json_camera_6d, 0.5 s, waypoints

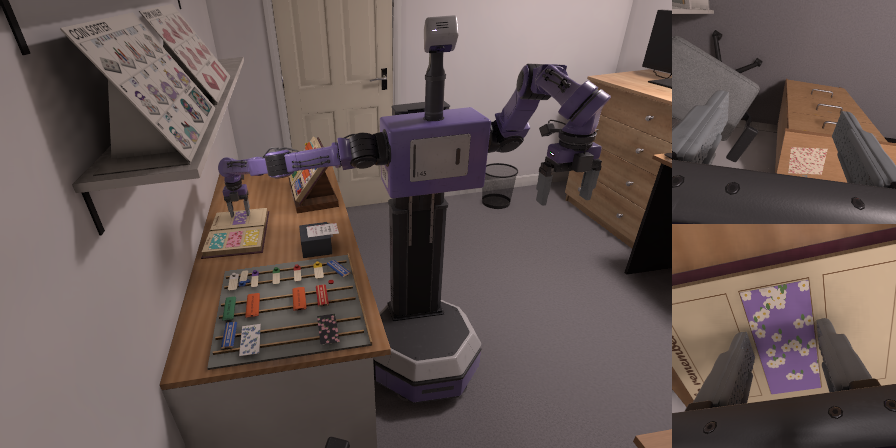R -411 -47 1804, 8 86 50, 100 -10 1, 57. L 523 -65 966, 8 86 51, 99 -12 5, 94. Base. Camera 884, -8 -86 -51
{"right": {"position": [-0.411, -0.047, 1.804], "rotation": [-0.058, -0.501, 0.863, 0.995, -0.098, 0.010], "gripper": 0.057}, "left": {"position": [0.523, -0.065, 0.966], "rotation": [-0.106, -0.497, 0.861, 0.991, -0.121, 0.053], "gripper": 0.094}, "base": [0.000, 0.000, 0.000]}

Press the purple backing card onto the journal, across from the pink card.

{"right": {"position": [-0.410, -0.043, 1.793], "rotation": [-0.058, -0.502, 0.863, 0.995, -0.098, 0.010], "gripper": 0.036}, "left": {"position": [0.524, -0.064, 0.965], "rotation": [-0.107, -0.497, 0.861, 0.991, -0.120, 0.053], "gripper": 0.094}, "base": [0.000, 0.000, 0.000]}
